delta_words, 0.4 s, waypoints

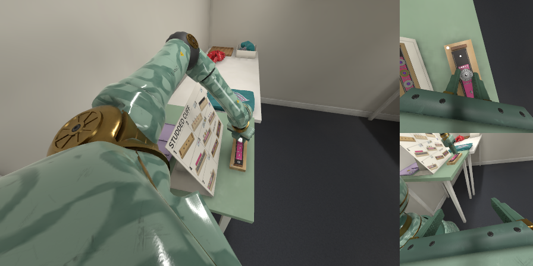R 287 499 -164, -4 42 91, 100 -3 6, 110. L 203 521 489, 26 92 28, 74 0 -68, 28. Base. Head 60 45. Camera 570, 0 70 71, 100 0 0

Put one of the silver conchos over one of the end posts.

R right 0 L right 1 down 8 tipaway 0 close 4 B500500500
